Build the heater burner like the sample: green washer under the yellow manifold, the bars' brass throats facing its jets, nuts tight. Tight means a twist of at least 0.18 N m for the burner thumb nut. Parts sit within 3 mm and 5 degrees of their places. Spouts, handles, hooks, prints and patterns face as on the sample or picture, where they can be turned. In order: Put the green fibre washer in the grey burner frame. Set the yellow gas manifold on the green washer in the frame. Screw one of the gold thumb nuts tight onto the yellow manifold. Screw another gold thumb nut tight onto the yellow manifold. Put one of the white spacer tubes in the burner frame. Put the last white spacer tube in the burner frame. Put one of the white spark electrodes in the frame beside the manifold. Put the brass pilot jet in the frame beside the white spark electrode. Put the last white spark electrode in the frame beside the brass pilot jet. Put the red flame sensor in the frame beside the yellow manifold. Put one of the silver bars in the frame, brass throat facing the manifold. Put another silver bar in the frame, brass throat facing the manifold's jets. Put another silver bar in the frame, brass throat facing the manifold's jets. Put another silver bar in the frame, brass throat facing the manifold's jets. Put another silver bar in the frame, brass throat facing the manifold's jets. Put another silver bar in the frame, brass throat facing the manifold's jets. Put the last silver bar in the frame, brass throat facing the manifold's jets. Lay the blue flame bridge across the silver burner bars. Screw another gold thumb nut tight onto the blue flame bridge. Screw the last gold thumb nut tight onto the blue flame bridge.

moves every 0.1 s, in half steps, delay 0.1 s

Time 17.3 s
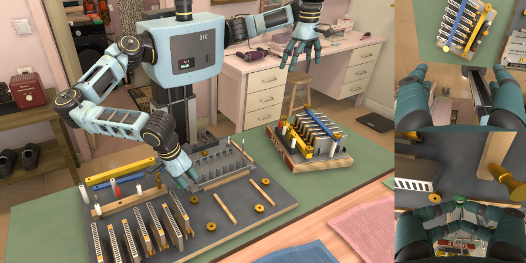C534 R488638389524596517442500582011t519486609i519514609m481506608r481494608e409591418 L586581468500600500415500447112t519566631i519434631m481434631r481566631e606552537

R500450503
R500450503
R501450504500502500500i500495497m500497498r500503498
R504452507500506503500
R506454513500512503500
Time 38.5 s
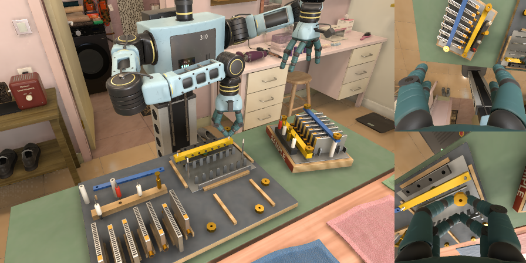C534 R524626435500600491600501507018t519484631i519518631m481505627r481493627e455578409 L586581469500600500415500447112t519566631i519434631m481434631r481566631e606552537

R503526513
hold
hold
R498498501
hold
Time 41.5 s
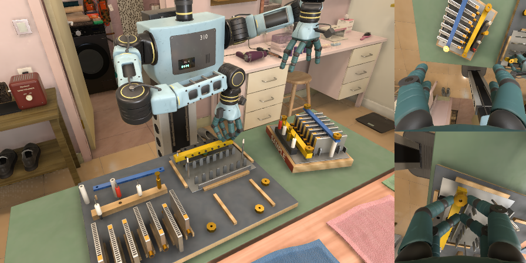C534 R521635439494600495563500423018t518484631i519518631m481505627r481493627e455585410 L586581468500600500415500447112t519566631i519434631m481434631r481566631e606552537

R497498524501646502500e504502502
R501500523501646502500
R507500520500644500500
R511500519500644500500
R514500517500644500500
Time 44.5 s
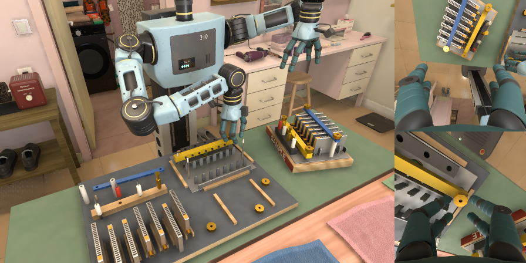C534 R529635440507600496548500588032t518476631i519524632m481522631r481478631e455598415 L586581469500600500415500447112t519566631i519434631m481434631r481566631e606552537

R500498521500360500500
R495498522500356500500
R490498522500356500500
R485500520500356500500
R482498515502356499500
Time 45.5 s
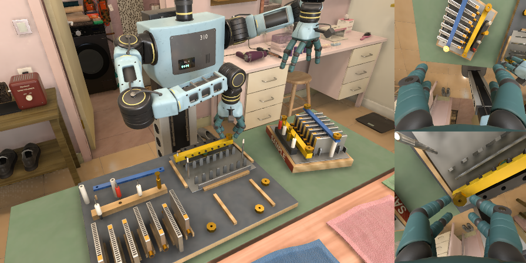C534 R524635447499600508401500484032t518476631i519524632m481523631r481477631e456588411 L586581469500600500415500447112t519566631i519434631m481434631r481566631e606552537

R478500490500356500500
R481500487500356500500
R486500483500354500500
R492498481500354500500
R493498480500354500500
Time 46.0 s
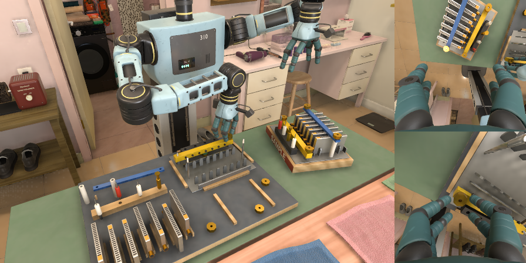C534 R521635444493600503458500409032t518476631i519524632m481523631r481477631e455585410 L586581469500600500415500447112t519566631i519434631m481434631r481566631e606552537

R499498480500356500500
R502500480500356500500
R507500481498356501500
R511500485500356500500
R515498487500358500500
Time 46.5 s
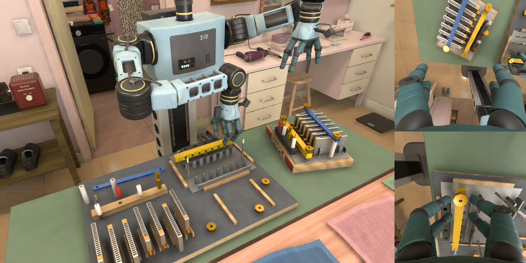C534 R521635439494600495562500421032t518476631i519524632m481523631r481477631e456580409 L586581469500600500415500447112t519566631i519434631m481434631r481566631e606552537

R515498493500368500500
R515500496500384500500t500506500i500494499m500495500r500506500
R509500498500420500500t500510500m500490500r500510500
R504500499500456500500t500505500i500494500m500493500r500505500
Rt500502500i500495500m500495500r500505500
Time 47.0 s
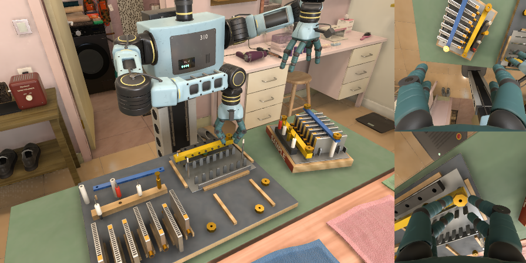C534 R525636438500600492600500506021t518482631i519520631m481518631r481483631e456577409 L586581469500600500415500447112t519566631i519434631m481434631r481566631e606552537

R498500501t500503499i500497499m500498499r500503499
R498500501500498500500t500508497i500490496m500491496r500510496
Rt500513495i500483493m500485493r500516493
Rt500514495i500481492m500484493r500516493
hold
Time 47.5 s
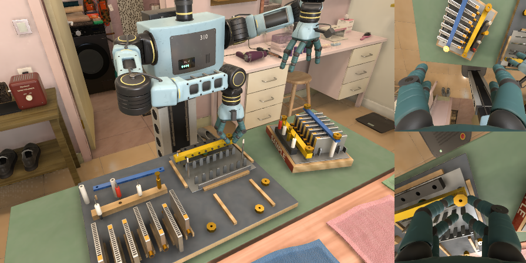C534 R525636437501600492599500510018t518484631i519518631m481507627r481494627e456577409 L586581468500600500415500447112t519566631i519434631m481434631r481566631e606552537

R497498503499504498500
R496498501499514498500i500481492
R491498502500542500500
R487498503500576500500
R482498507500610500500
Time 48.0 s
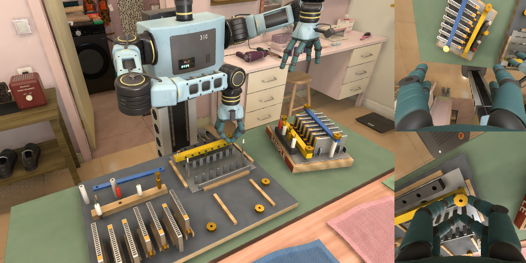C534 R524636437500600491600500496018t518484631i519518631m481506627r481494627e456578409 L586581468500600500415500447112t519566631i519434631m481434631r481566631e606552537

R481498511500630500500
R483498514500640500500
R484498516500642500500
R488498520500644500500
R492498522499644498500
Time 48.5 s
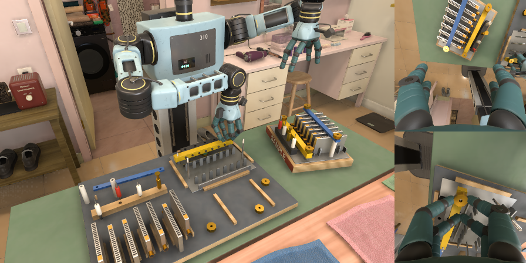C534 R521636440493600495561500421018t518484631i519518631m481506627r481494627e456580410 L586581468500600500415500447112t519566631i519434631m481434631r481566631e606552537

R497498521499646498500
R501498520500644500500
R505498519500644500500
R510498518500644500500
R513498515499644498500
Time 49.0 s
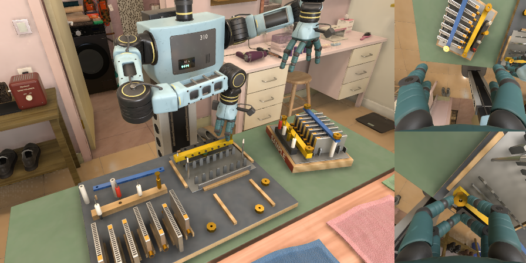C534 R521636444492600504458500409018t518484631i519518631m481506627r481494627e456585410 L586581469500600500415500447112t519566631i519434631m481434631r481566631e606552537

R515498511499644498500e498526507
R516498507499644498500
R518498503500646500500
R519498497500646500500
R516498494500644500500
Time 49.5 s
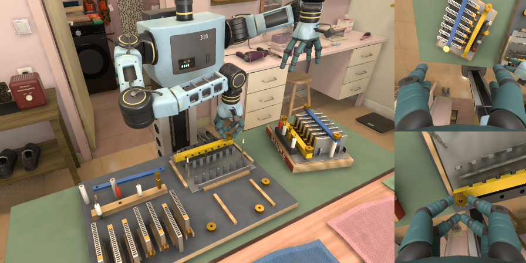C534 R525636447499600508400500495018t518484631i519518631m481506627r481494627e456590412 L586581469500600500415500447112t519566631i519434631m481434631r481566631e606552538

R515498490499644498500
R512498487499644498500
R507498484499644498500
R503498482500644500500
R499498480500644500500
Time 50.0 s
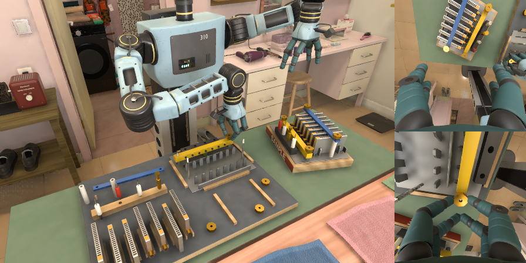C534 R529636444508600503459500591018t518484631i519518631m481506627r481494627e455594413 L586581468500600500415500447112t519566631i519434631m481434631r481566631e606552538

R496498480500642500500
R491496484500632500500
R491496486500616500500t500510496i500485494m500494497r500506497
R491498492500580500500t500503499i500495498m500498499r500502499
R495498497500544500500t500499500i500501500m500501500r500499500
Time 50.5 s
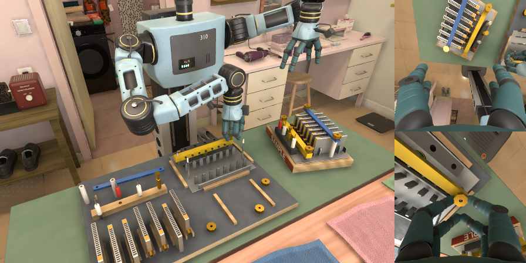C534 R529636439507600496553500585018t518484631i519518631m481506627r481494627e455598415 L586581468500600500415500447112t519566631i519434631m481434631r481566631e606552538

Rt500497500i500503500m500503500r500497500
Rt500495500i500505500m500505500r500495500
Rt500494500i500507500m500511502r500489502
R497498500500500500500i500503500m500512503r500488503
Rt500498500i500500501m500510503r500489503
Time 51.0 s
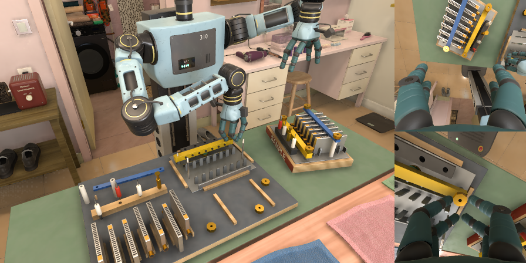C534 R528636439506600495563500578029t518478631i519523631m481512628r481489628e456598415 L586581469500600500415500447112t519566631i519434631m481434631r481566631e606552538

R496498501500494500500i500499500m500507502r500493502
R500500506500464500500i500499500r500495501
R502500512500428500500
R503500516500392500500
R503498519500372500500
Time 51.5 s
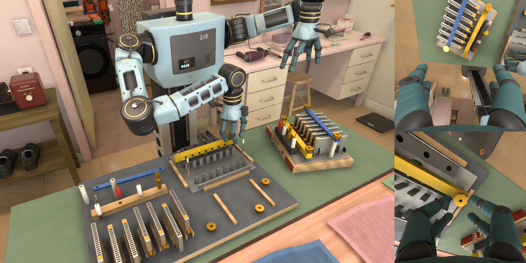C534 R529636440507600496548500588031t518476631i519524631m481522631r481478631e455597415 L586581469500600500415500447112t519566631i519434631m481434631r481566631e606552538

R498498520500360500500
R494498521500358500500
R490498519500356500500
R487498519502356499500
R483498514500356500500
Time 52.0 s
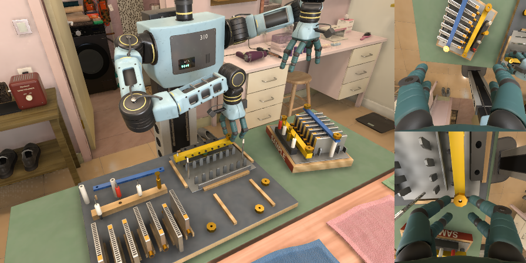C534 R529635444507600504451500587031t518476631i519524631m481523631r481477631e455593413 L586581469500600500415500447112t519566631i519434631m481434631r481566631e606552538

R479500512500356500500
R478500508500356500500
R477500504500356500500
R479498500500356500500
R478498495501356502500
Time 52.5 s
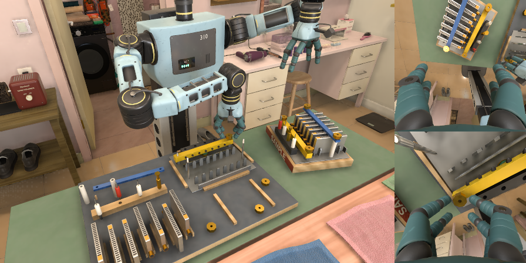C534 R524635446499600508401500486031t518476631i519524631m481523631r481477631e455588411 L586581469500600500415500447112t519566631i519434631m481434631r481566631e606552538

R481498490501356502500
R483498486500356500500
R486500483500356500500
R490500482500356500500
R493500482500356500500
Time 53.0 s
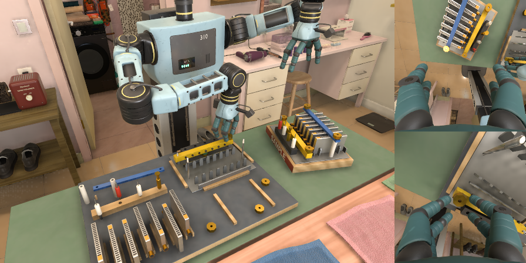C534 R521635443492600502467500406031t518476631i519524631m481523631r481477631e456584410 L586581469500600500415500447112t519566631i519434631m481434631r481566631e606552538

R499498480500354500500
R503498482500354500500
R506498482500358500500
R510500487500368500500
R509500489500386500500t500505500i500495500m500496500r500504500
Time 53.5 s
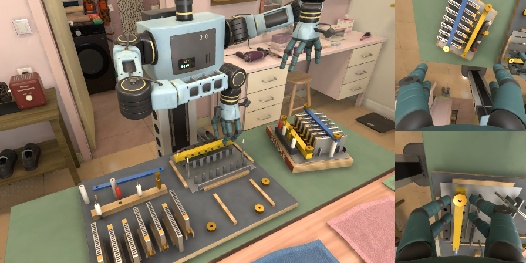C534 R522635439494600494568500427031t518476631i519524631m481523631r481477631e456579409 L586581469500600500415500447112t519566631i519434631m481434631r481566631e606552538

R506500495500420500500
R503500497500456500500t500505500i500495500r500504500
Rt500505500i500495500m500496500r500504500
Rt501500500i500499500m500496500r500504500
Rr500504501
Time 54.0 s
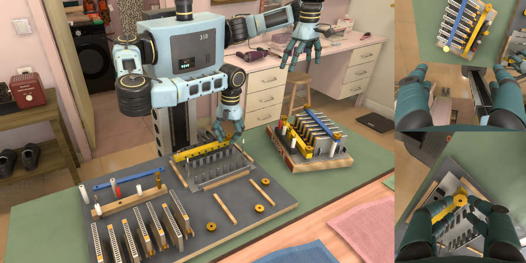C534 R523636438497600492594500465021t518481631i519519631m481518631r481482631e456578409 L586581469500600500415500447112t519566631i519434631m481434631r481566631e606552538

R497500500500500500500i500500499m500496500r500504500
Rm500496500r500505500
Rr500505500
Rm500496501r500504500
R497498503500502500500t499506498i500491498m500493498r500508497
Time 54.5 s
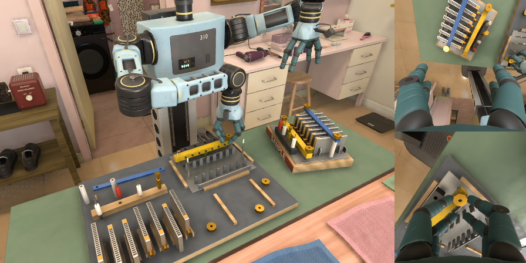C534 R523636438497600492594500465023t519480631i519520631m481513631r481488631e456578409 L586581469500600500415500447112t519566631i519434631m481434631r481566631e606552538

R497500503500504500500t499518493i500474489m500477488r500523487
R497500503500508500500t500528485i500461476m500466474r500535474
R494498502500516500500t500529484i500459472m500467473r500533473
R493498504500542500500t500529484i500458471m500467473
R490498506500570500500t500528485m500468474
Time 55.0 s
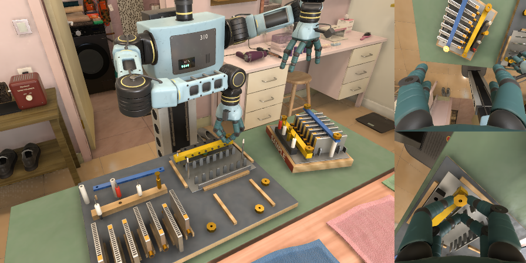C534 R523636438497600492592500460017t519484630i519517630m481505628r481496628e456578409 L586581468500600500415500447112t519566631i519434631m481434631r481566631e606552538

R488498510500600500500r500532474
R489498515500616500500
R490498516500626500500
R493498519499630498500
R495498519499630498500
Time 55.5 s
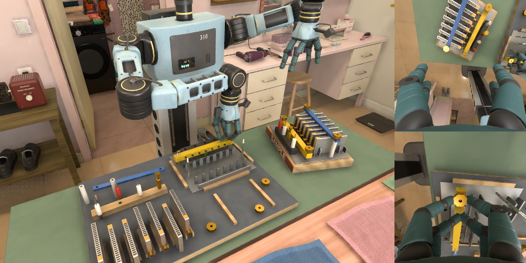C534 R521636440492600496544500410017t518484630i519517630m481505628r481496628e456581410 L586581468500600500415500447112t519566631i519434631m481434631r481566631e606552538

R500498518500630500500
R504498517500630500500
R509498516500630500500
R512498514499630498500e497526505
R513498512499630498500
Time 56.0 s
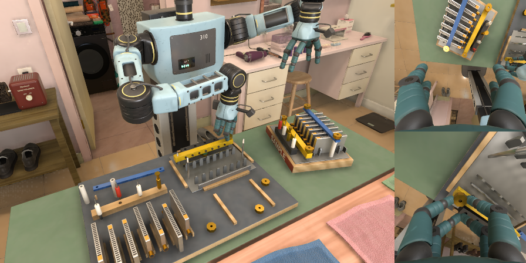C534 R521636445493600505442499419017t518484630i519517630m481505628r481496628e456586411 L586581469500600500415500447112t519566631i519434631m481434631r481566631e606552537

R515498508499632498500
R517498504500630500500
R514498501500620497500
R513498500499606498500
R510498497499584498500
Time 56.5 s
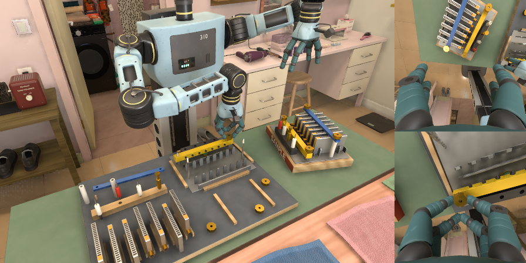C534 R525636447500600508400500501017t518484630i519517630m481505628r481496628e455590412 L586581469500600500415500447112t519566631i519434631m481434631r481566631e606552538

R507498496500564500500
R503498497500538500500
R500498497499518498500
hold
hold
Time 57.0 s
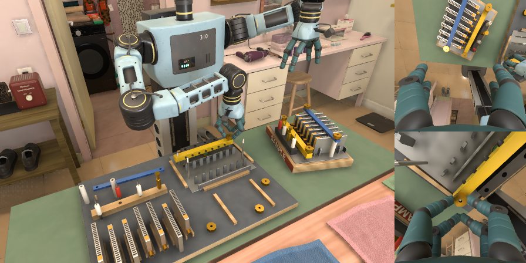C534 R527636446503600508407500537016t518484630i519517630m481505628r481496628e455591412 L586581469500600500415500447112t519566631i519434631m481434631r481566631e606552538

Ri499458471
R499498498500504500500i499458470
R502498496500532500500i499458470
R505498493500566500500i499458470
R507498489499598498500i499458470
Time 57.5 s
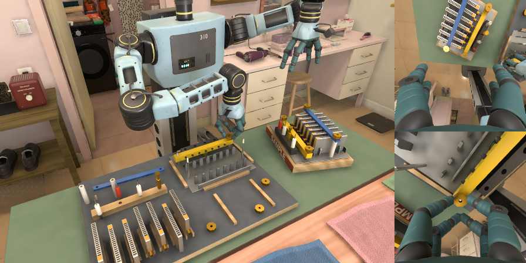C534 R527636446504600508412500547016t518484630i519517630m481505628r481496628e455591412 L586581469500600500415500447112t519566631i519434631m481434631r481566631e606552537

R508498485499616498500i498458470
R506498485499616498500i498458470
R503498485500604500500i498458470
R499498490500568500500i498458470
R498498494500534500500i498458470
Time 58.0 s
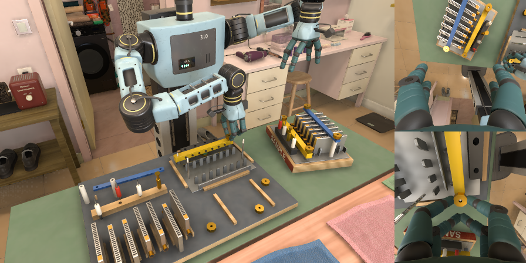C534 R529636443508600502476500597016t518484630i519517630m481505628r481496628e455595413 L586581469500600500415500447112t519566631i519434631m481434631r481566631e606552537

Ri498458470
Ri498458470
Ri498458470
R496498498498504501500i498458470
R498498494498532501500t501527486i498458470
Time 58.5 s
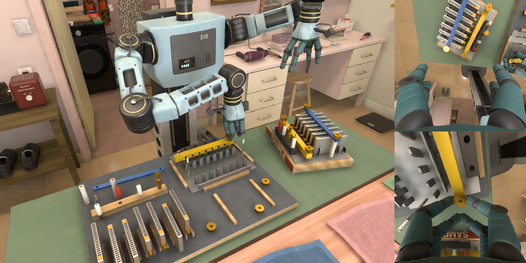C534 R529636443508600502481500598016t518484630i519517630m481505628r481496628e455595413 L586581469500600500415500447112t519566631i519434631m481434631r481566631e606552538

R497498490498566501500i498458470
R494496484499600498500i498458470
R491496484499618498500i498458470
R489498483499618498500i498458470
R487498488500606500500i498458470
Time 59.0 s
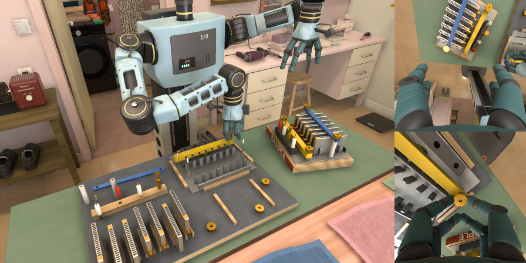C534 R529636440508600496548500588017t519484630i519517630m481505628r481496628e455598415 L586581469500600500415500447112t519566631i519434631m481434631r481566631e606552537

R489498493500570500500i498458470
Ri498458470
Ri498458470
Ri498458470
R496496501500500500500i498458470
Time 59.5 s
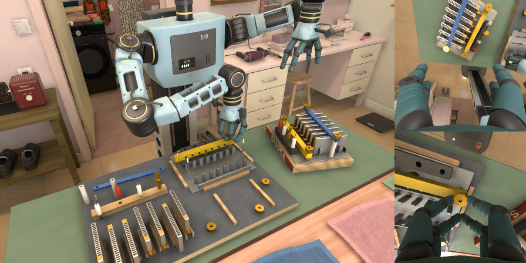C534 R528636439506600494572500569017t519484630i519517630m481505628r481496628e455599416 L586581468500600500415500447112t519566631i519434631m481434631r481566631e606552538

Ri498458470
Rt499521490i498466479m500474482r500526482
R496498501500498500500t500507497i499487495m500490495r500510495
R497496503500494500500t500499500i500501500m500501500r500499500
R498496501500492500500t500497500i500503500m500503500r500497500
R500496503500484500500t500495500i500504500m500504500r500495500
R501498504500458500500t500493500i500506500m500512501r500487501
R503498510500426500500t500495501m500513502r500486502
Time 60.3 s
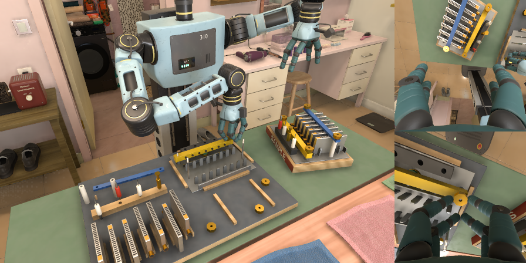C534 R528635439507600494564500576028t519478630i519522631m481511629r481489628e455599415 L586581469500600500415500447112t519566631i519434631m481434631r481566631e606552538

R504498515500396500500t500499501i500501500m500511502r500488502
R504498517500378500500m500507502
R501500520500370500500i500499500m500504501r500496501
R495500519500366500500
R493500519500364500500
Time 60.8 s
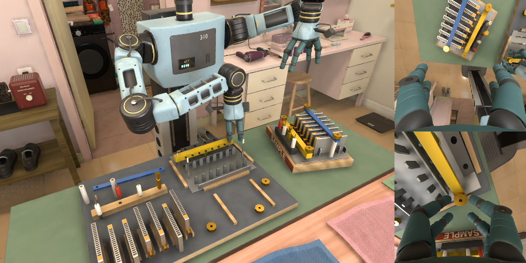C534 R529636443508600501482500598030t519477631i519524631m481522631r481478631e455595413 L586581469500600500415500447112t519566631i519434631m481434631r481566631e606552538

R489498517500364500500
R487498516500364500500
R483498514500366500500
R481500511500366500500
R480498507500366500500
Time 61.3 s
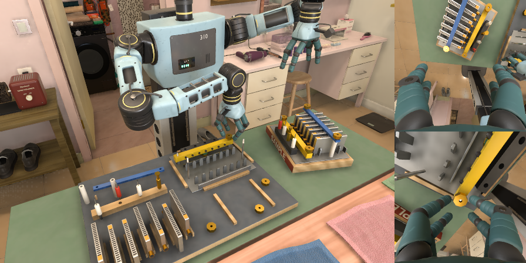C534 R526635446503600507407500536030t519477631i519524631m481523631r481477631e455590412 L586581469500600500415500447112t519566631i519434631m481434631r481566631e606552538

R478500502500364500500
R479498500500364500500
R479500497500364500500
R481498493500364500500
R483498489500364500500
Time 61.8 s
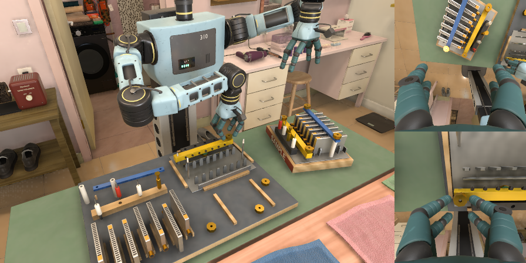C534 R522636446495600506421500439030t519477631i519524631m481523631r481477631e455586411 L586581469500600500415500447112t519566631i519434631m481434631r481566631e606552538

R486500486501364502500
R489500483500364500500
R492500481500366500500
R496498480500366500500
R500498482500366500500
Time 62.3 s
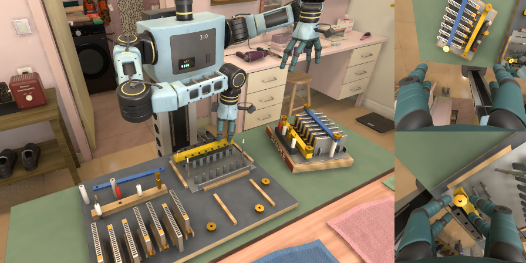C534 R520636442492600500501500400030t519477631i519524631m481523631r481477631e456583410 L586581469500600500415500447112t519566631i519434631m481434631r481566631e606552538

R504498483500364500500
R508498485500364500500
R512500487500364500500
R514500488500366500500
R513500494500376500500
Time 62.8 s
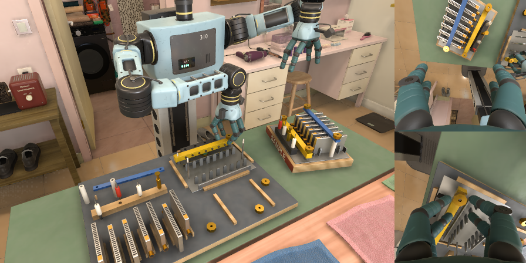C534 R523636438496600493591500457030t519477631i519524631m481523631r481477631e456579409 L586581469500600500415500447112t519566631i519434631m481434631r481566631e606552538

R512500495500392500500t499505500i500496500m500495500r500504500
R507500499500426500500
R503500500500458500500t500505500i500496500m500495500r500504500
Rt500505500i500496500m500495500r500504500
Rt500499500i500501500m500495500r500504500
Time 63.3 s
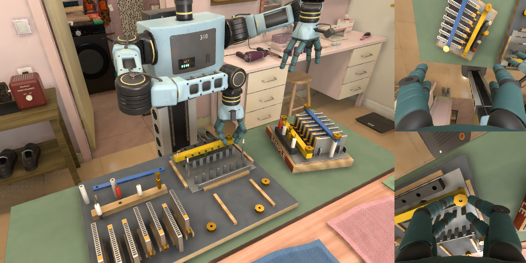C534 R525636438500600492600500509023t519482631i519520631m481518631r481481631e456577409 L586581469500600500415500447112t519566631i519434631m481434631r481566631e606552538

Rt500499500i500501500m500495500r500504500
Rm500495500r500504500
Rm500495500r500504500
Rr500504500
R498498501500502500500m500498500r500504500
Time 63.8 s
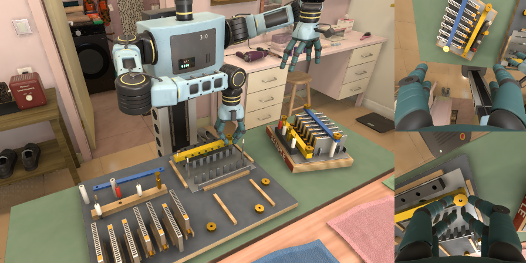C534 R525636438500600492600500509024t519481631i519521631m481511631r481487631e456577409 L586581469500600500415500447112t519566631i519434631m481434631r481566631e606552538

R497498500499504498500t500512495i500483494m500484492r500515493
R497500500499508498500t500523489i500467483m500470480r500529482
R496500501500514500500t500530483i500458472m500463469r500536471
R493498501500536500500m500466472r500533474
R490498503500560500500t500528485i500460473m500467473
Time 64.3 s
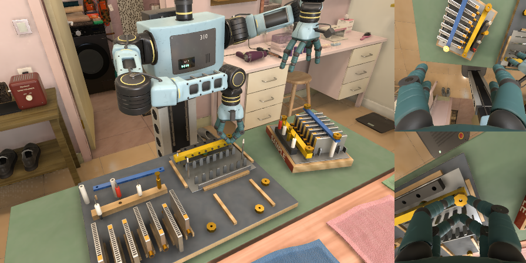C534 R525636437500600491600500500017t519484629i519517630m481504628r481494628e456577409 L586581469500600500415500447112t519566631i519434631m481434631r481566631e606552538

R485498504500584500500
R485498507500598500500
R485498510500606500500
R486498512500608500500
R489498512500600500500
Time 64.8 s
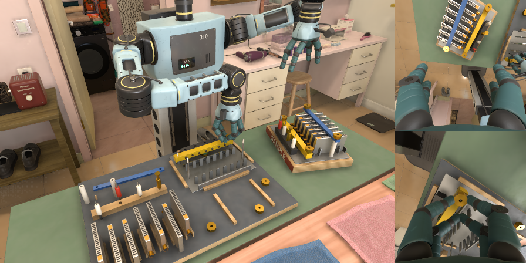C534 R522636439494600493576500435017t519484630i519517630m481503628r481494628e456579409 L586581468500600500415500447112t519566631i519434631m481434631r481566631e606552538

R491498511500590500500
R495498509500574500500
R496498508500560500500
R497498505500536500500
hold
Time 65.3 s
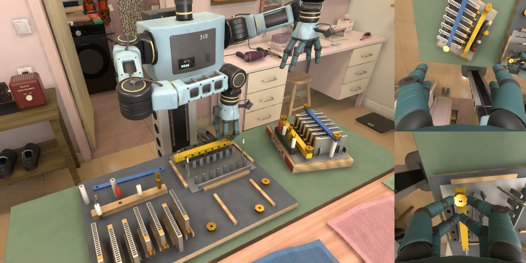C534 R520636441492600497534500406017t518484630i519517630m481503628r481494628e456581410 L586581469500600500415500447112t519566631i519434631m481434631r481566631e606552538

hold
hold
R498498504500526497500
R498498507499552498500
R499498511499578498500
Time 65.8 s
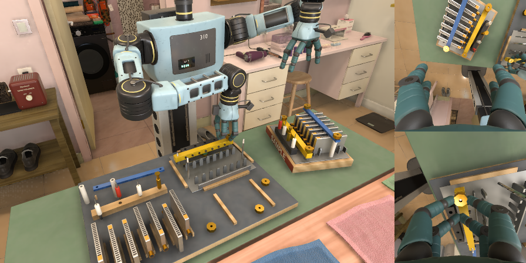C534 R520636441492600498522500403017t518484630i519517630m481503628r481494628e456582410 L586581469500600500415500447112t519566631i519434631m481434631r481566631e606552538

R500498513500590500500
R503498513502596499500
R503498513502598499500
R505498512499592498500
R505498509499580498500e498518504
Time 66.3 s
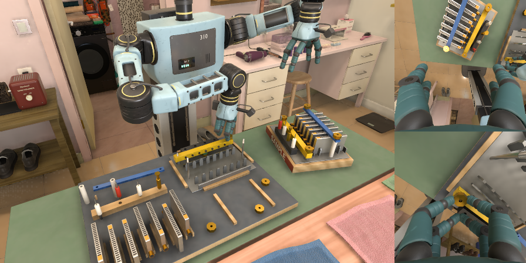C534 R521636444492600504456500410017t518484630i519517630m481503628r481494628e456584410 L586581469500600500415500447112t519566631i519434631m481434631r481566631e606552537

R504498505500552500500
R500498503500526500500
hold
R497498500
hold
